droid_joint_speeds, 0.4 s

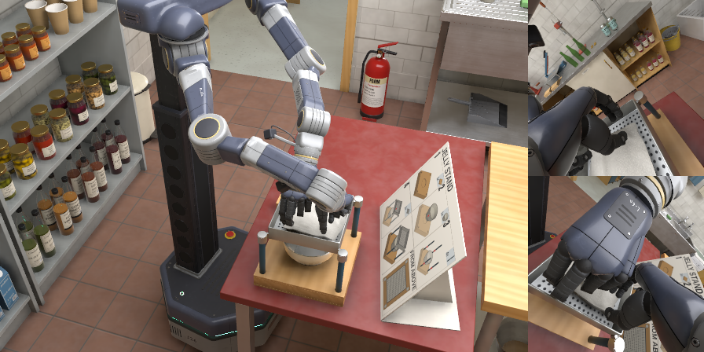R joints 41 78 -74 33 105 -101 -108, 556 -341 212, 0 0 -100, -19 98 0, 25, tips 15 27 124, 23 67 125, 6 66 126, -10 40 66, -22 40 58. L joints -40 73 -47 26 62 -51 -28, 468 -356 210, 2 -10 -100, -18 98 -10, 24, tips 15 -27 124, 23 -66 126, 6 -67 125, -10 -41 65, -21 -39 59. Torso joints 731. Base. Camera 916 -1296 1205, -37 67 -64, 88 48 0

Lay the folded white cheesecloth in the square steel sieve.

[0.01, 0.03, 0.02, 0.03, 0.00, -0.03, 0.04, 0.74, 0.000, 0.000, 0.000, 0.000, 0.000, 0.000, 0.000, 0.000, 0.000, 0.000, 0.000, 0.000, 0.002, -0.002, 0.002, 0.01, 0.02, 0.00, 0.04, -0.01, -0.04, 0.03, 0.74, 0.000, 0.000, 0.000, 0.000, 0.000, 0.000, 0.000, 0.000, 0.000, 0.000, 0.000, 0.000, 0.000, 0.000, 0.000, 0.000, 0.000, 0.000, 0.000]
